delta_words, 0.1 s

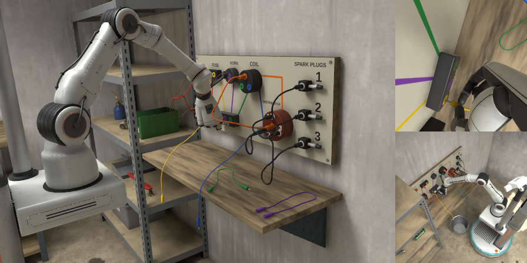R 41 381 1617, -7 44 90, 30 87 -40, 0, tips 26 52 155, 27 77 158, 10 64 89, -14 61 79, -31 59 72. Base. Camera 1315, -2 26 97, 100 7 0

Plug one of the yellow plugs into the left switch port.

R right 2 away 1t502515493i501486491m500500500r500501499l501500500 B500500500
